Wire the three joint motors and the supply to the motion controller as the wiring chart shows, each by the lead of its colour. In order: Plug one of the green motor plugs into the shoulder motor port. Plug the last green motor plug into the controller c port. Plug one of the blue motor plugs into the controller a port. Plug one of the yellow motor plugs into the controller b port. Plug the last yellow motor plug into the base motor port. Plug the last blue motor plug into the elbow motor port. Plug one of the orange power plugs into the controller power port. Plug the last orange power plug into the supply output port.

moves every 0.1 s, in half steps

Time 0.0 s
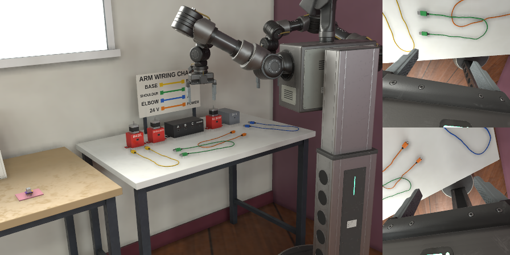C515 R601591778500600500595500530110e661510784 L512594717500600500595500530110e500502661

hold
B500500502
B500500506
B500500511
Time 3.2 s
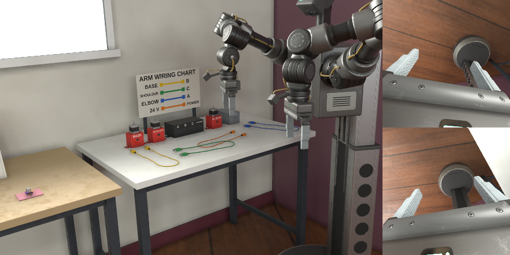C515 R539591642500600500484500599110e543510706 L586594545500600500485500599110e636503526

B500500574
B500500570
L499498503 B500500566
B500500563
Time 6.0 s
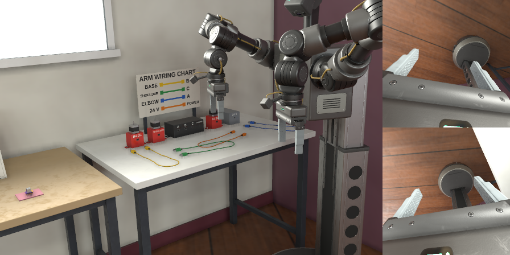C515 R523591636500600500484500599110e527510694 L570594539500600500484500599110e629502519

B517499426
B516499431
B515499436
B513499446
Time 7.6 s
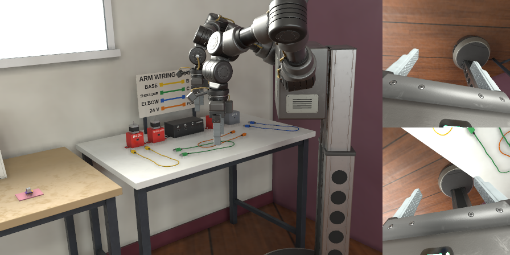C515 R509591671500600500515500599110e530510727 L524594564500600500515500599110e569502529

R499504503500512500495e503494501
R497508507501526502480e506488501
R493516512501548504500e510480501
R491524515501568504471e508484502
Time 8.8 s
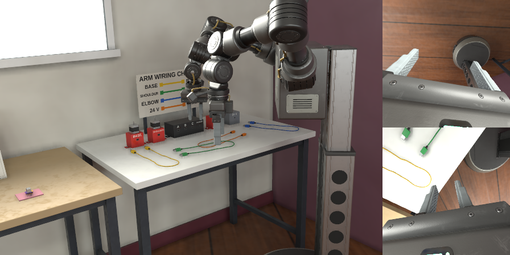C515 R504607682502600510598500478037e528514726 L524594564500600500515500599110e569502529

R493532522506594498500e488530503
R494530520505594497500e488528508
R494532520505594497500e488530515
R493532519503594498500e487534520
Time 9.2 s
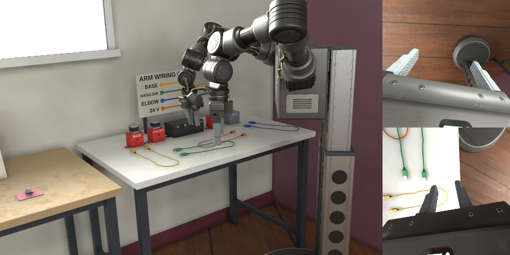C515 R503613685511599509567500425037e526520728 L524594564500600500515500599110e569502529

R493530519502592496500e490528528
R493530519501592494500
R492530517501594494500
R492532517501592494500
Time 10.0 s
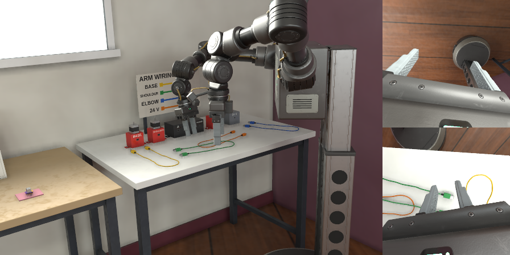C515 R499627693517597484432500427037e522541749 L524594564500600500515500599110e569502529

R487530516496594498500e510548570
R485532517496596498500e514546565
R485532517493594497500
R485530517493594500500
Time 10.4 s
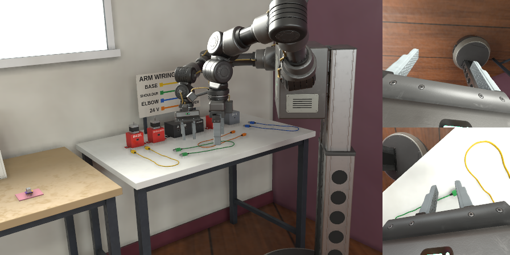C515 R495634697503596473401500488037e525552763 L524594564500600500515500599110e569502529

R484530520496594501500
R484530520494592502500
R484532520494592502500
R483532521494592502500e513536520
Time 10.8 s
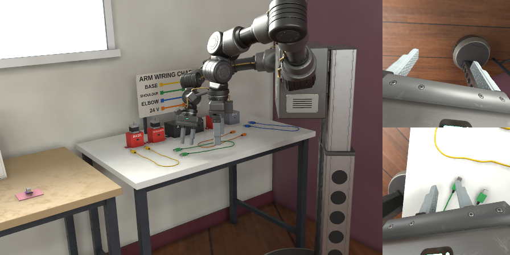C515 R492641701483595474416500555037e529562772 L524594564500600500515500599110e569502529

R484528523495588503500e507528507
R487524520498578504500e502524496
R491518515498558504500
R494512509499536503500
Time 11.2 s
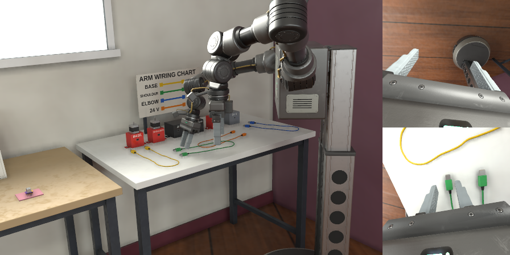C515 R489646705470594484454500589037e530568772 L524594564500600500515500599110e569502529

R499506506500518500500
hold
hold
hold
R500510500
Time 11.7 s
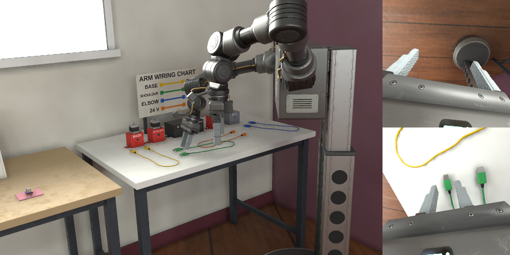C515 R489646705469594486458500591037e530569771 L524594564500600500515500599110e569502529

R499522503
R499532503
R499534503
R500528500
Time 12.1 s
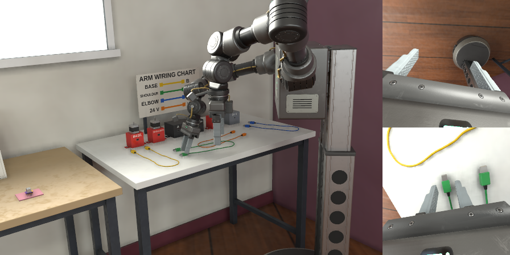C515 R489651706470594486458500591037e531573771 L524594564500600500515500599110e569502529

R500516500
R502508499
hold
hold
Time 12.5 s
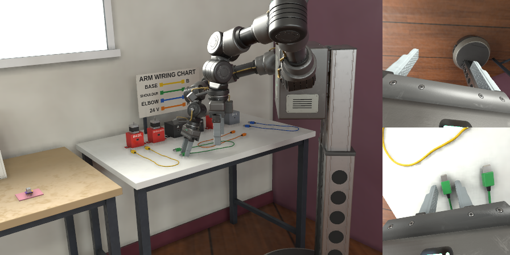C515 R489655705469594486458500591037e531574771 L524594564500600500515500599110e569502529

R500500500501500502464
hold
hold
hold
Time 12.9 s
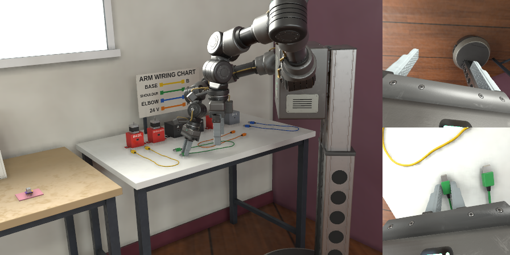C515 R489655705469594486458499591017e531574771 L524594564500600500515500599110e569502529

hold
hold
R501496502
R501480502
R500462500
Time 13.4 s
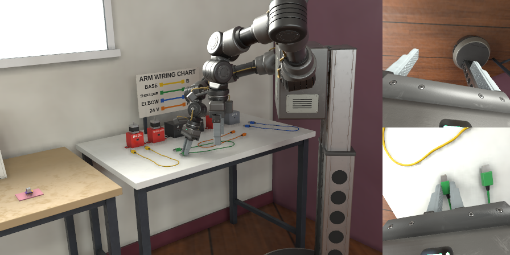C515 R489653706469594486458499591016e531573771 L524594564500600500515500599110e569502529

R500454500
R500456500e493466504
R500472500
hold
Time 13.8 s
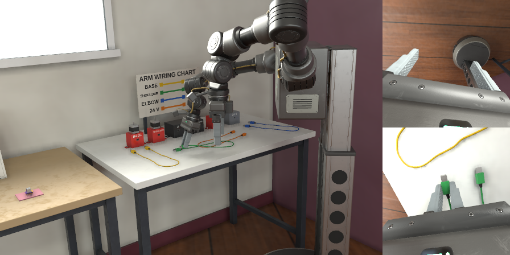C515 R489645706469594486458499591016e530567772 L524594564500600500515500599110e569502529

hold
hold
R493488512500512500500
R483476525500526500500
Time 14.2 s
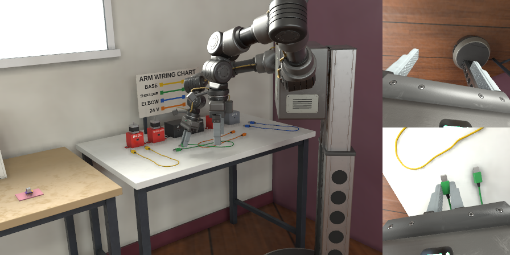C515 R488643707468594488463500593016e530567772 L524594564500600500515500599110e569502529

R467462548500548500500e493450504
R453454571500568500500e490426499
R443460588500576500500e492434495
R436476599500578500500e496466493
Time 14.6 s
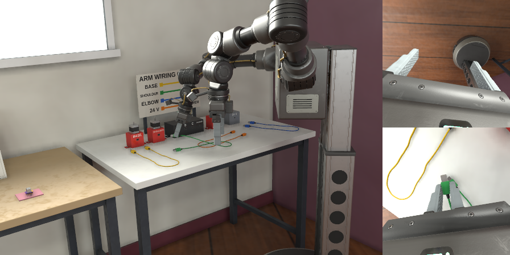C515 R477635723466594504512500599016e528555772 L524594564500600500515500599110e569502529

R431494607500574500500e498490497
R432512609500568500500e496504491
R439526597501564502500
R450536581501560502500
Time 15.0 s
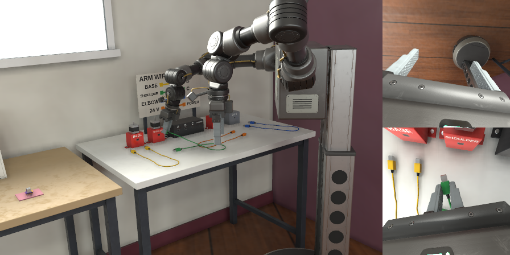C515 R464638745473594519559500581016e527555769 L524594565500600500515500599110e569502529

R464542559503554501500
R476540540503546501500
R487532520501532502500e492536462
R495522510500518500500e500532478
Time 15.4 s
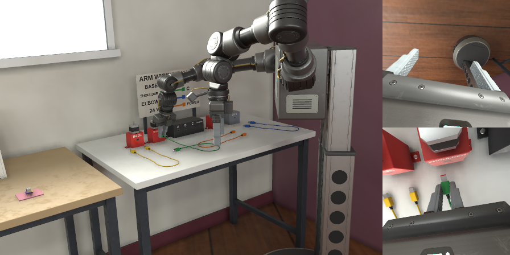C515 R459645752480594527580500560016e525562759 L524594564500600500515500599110e569502529

R501512504500508500500e502520492
R501504502e501506497
hold
hold
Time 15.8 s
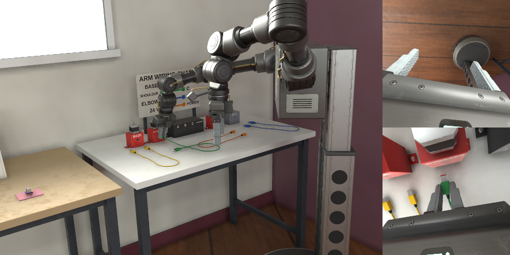C515 R459646753480594528582500558016e525564758 L524594564500600500515500599110e569502529

hold
R502500506
R500500512
R500500519
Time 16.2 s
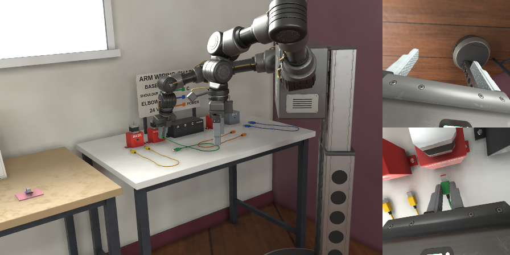C515 R459646754480594528581500558016e525564759 L524594564500600500515500599110e569502529

R500500522
R496500519
R492500517
R493500514
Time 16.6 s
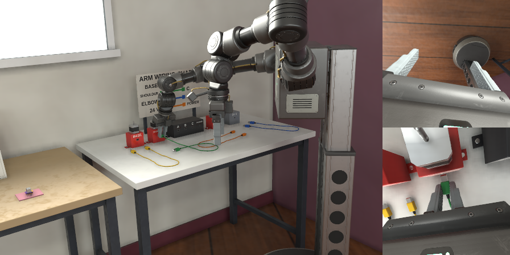C515 R458646758480594528581500558016e525564760 L524594564500600500515500599110e569502529

R492498513
R492498510
R494500509
hold
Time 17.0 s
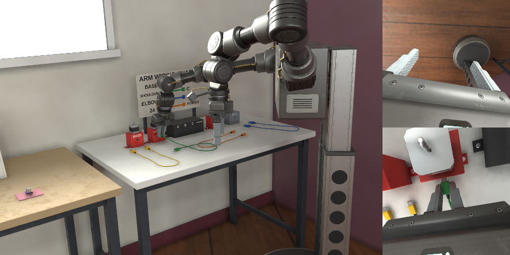C515 R457646760480594527581500558016e525564759 L524594564500600500515500599110e569502529

hold
hold
R494500509
R489500517
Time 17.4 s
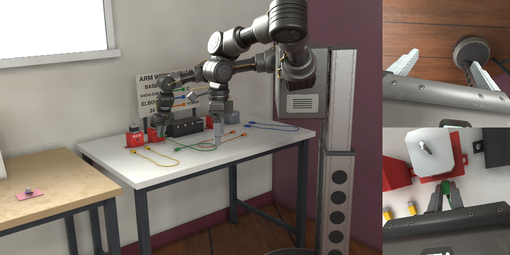C515 R457646760481594527581500558016e525564759 L524594564500600500515500599110e569502529

R487500520
R484500523
hold
hold
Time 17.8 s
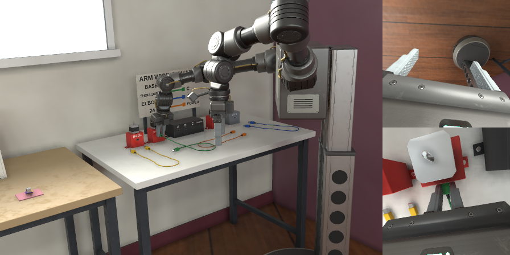C515 R456646761482595526581500558016e524564757 L524594564500600500515500599110e569502529

R495500508
R502500499
R504500495
hold
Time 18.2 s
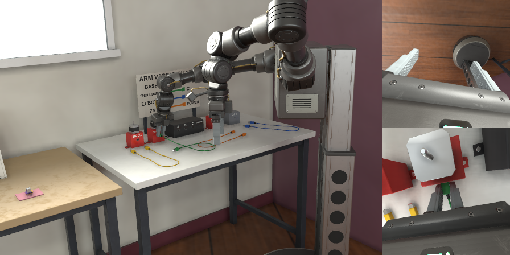C515 R456646761480594528581500558016e525564759 L523594565500600500515500599110e569502529

hold
hold
R502500499
R501500502499500498515
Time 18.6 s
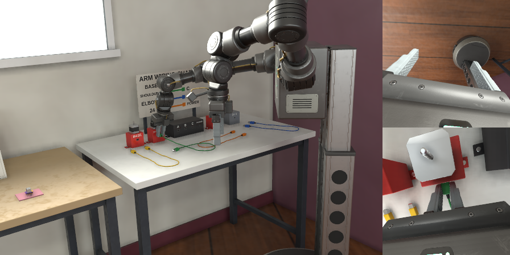C515 R456646761480594528581500558016e525564759 L524594564500600500515500599110e569502529

hold
hold
hold
R502498499
R504488495500496500500
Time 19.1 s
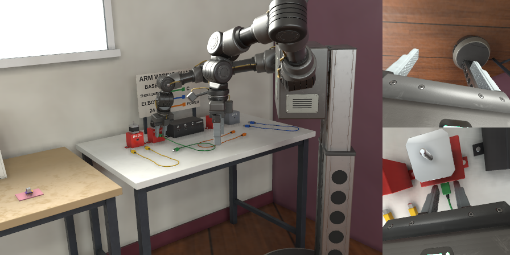C515 R456646761480594528581500558031e525564759 L524594564500600500515500599110e569502529

R505474490500490500500
R511460481500480500500
R521454470500468500503e510466548
R526464456498448497500
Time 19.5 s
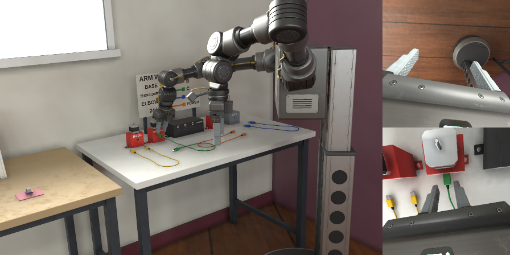C515 R458639757476594525572500570031e527559766 L524594564500600500515500599110e569502529

R533478445497432495505
R536490438496418493500
R540500433497412492500
R542502432497410492500
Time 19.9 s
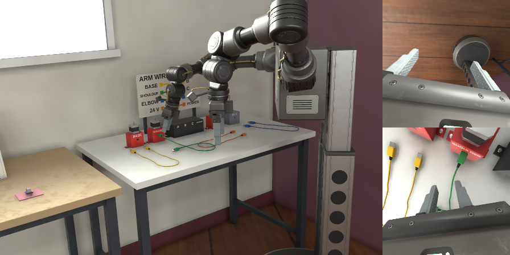C515 R466636744471595507523499597036e531557777 L524594565500600500515500599110e570503529

R542504432497410492500e511492521
R541512438499408491500e502492506
R539522443502408492500e497498495
R533534452503414493500e494506487
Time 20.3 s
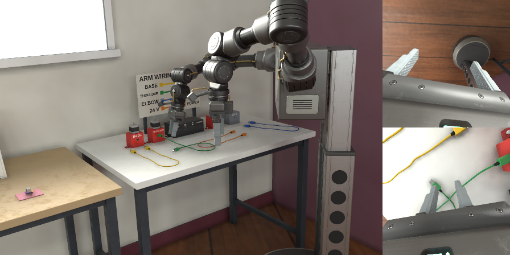C515 R475638731478597490457499590036e532556779 L524594564500600500515500599110e569503529

R525540462501420494500
R520540475502440496500
R512524485502462499500
R507512493502480499500
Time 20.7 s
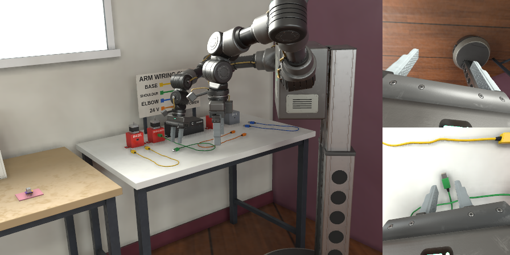C515 R479646725487598483421500562036e530558775 L524594564500600500515500599110e569502529

hold
R500500500
hold
R500502500
R500510500500502500500
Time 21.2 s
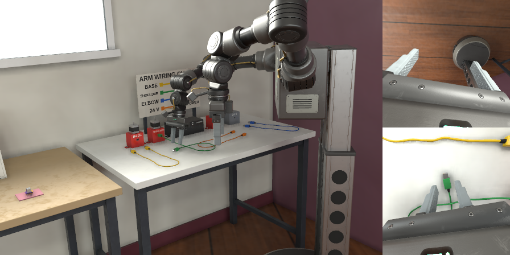C515 R479647724488598483420500560036e530558775 L524594564500600500515500599110e569502529

R498520501500504500500
R498530501
R498536501500502500500
R501532502500502500500
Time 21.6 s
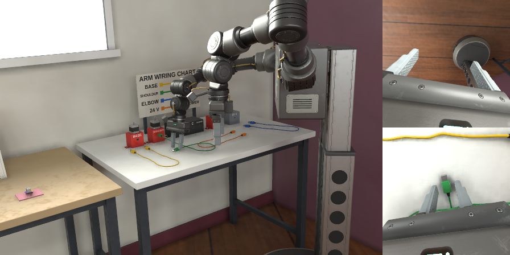C515 R479653725488598484421500561036e530562774 L524594564500600500515500599110e569502529

R500518500
R500508500
hold
hold
R500500500500500500464
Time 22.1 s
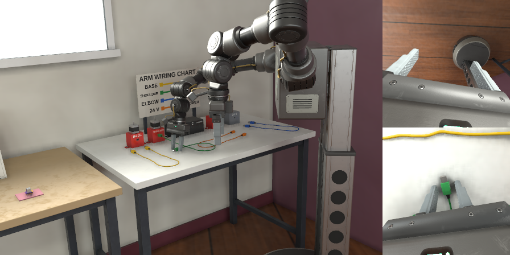C515 R479655725487598484421500561036e530564773 L524594564500600500515500599110e569502529

hold
hold
hold
R500496500
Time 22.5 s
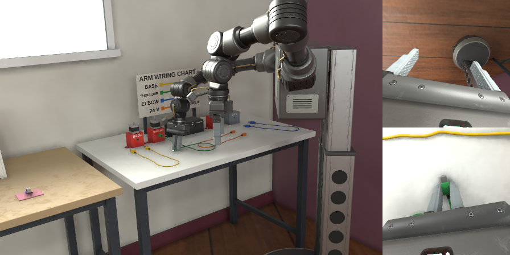C515 R479655725487598484421500561016e530564773 L524594564500600500515500599110e569502529

R500480500
R500462500
R501454502
R501456502
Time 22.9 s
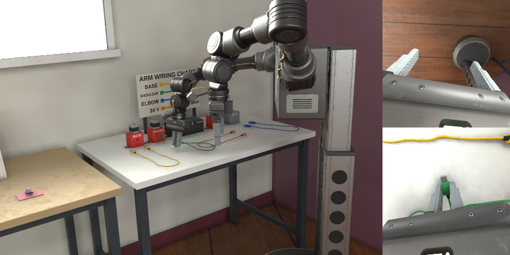C515 R479648725487598484421500561016e530560775 L524594564500600500515500599110e569502529

R500472500
hold
hold
hold
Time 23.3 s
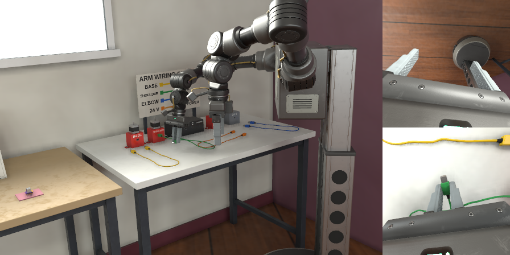C515 R479645725487598484421500561016e530558775 L524594564500600500515500599110e569502529

hold
B500500496
B500500485
B500500469
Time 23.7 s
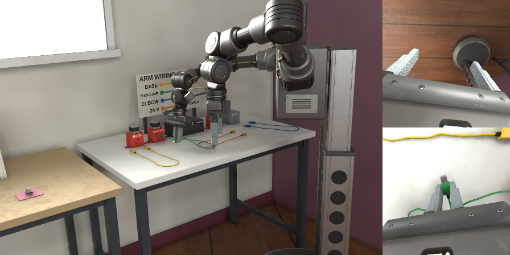C515 R481645728487598484423500564016e532558777 L521594567500600500518500598110e567502530

R501500504 L498498504 B500500454
R502502506 L497498507 B500500442
R502500506 B500500435
R502500503 B500500431
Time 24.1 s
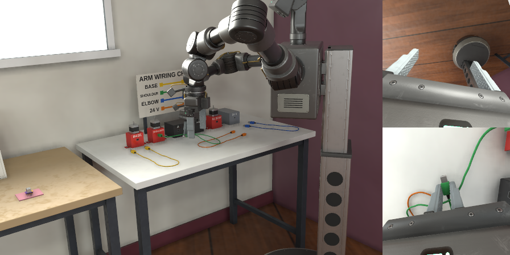C515 R494645754484598487436500576016e551558790 L504594588500600500535500594110e545502541

B500500431
B500500436
B500500445
B500500458
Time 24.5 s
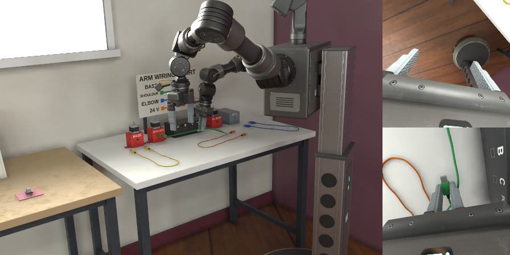C515 R512645776482598490450500587016e577558802 L492594611500600500552500586110e522502559

R501498497 B500500473
R498498497 L502500496 B500500489
R497498495 L501500494
hold
